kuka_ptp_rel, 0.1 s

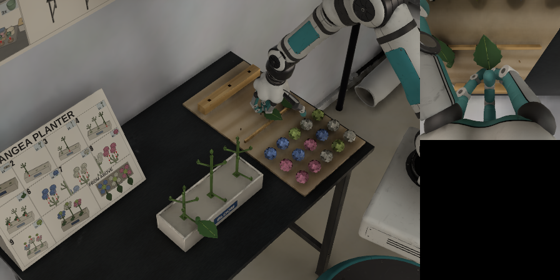R joints 18 40 109 1 18 -40, 590 -172 64, 22 -6 -97, 92 35 18, 84, tips 0 -118 127, -6 3 132, 9 10 147, 11 -16 110, -12 -4 147. Torso joints 672. Base. Camera 37 1121 1545, 32 -56 -76, -87 -49 0

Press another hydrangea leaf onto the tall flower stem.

PTP_REL {A1 -1.82, A2 -1.99, A3 3.07, A4 -1.47, A5 -1.07, A6 3.19}
GRIP(80.4)
